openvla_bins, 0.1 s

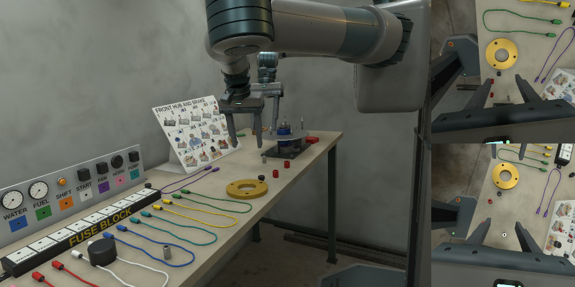R 182 -62 1148, -7 100 -4, -89 -4 45, 70. L 100 -2 960, 18 83 52, -94 -1 35, 70. Base. Camera 394, -9 -97 -24

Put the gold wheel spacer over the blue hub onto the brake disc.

123 140 116 130 131 128 140 121 142 121 127 136 130 139 128 128 128
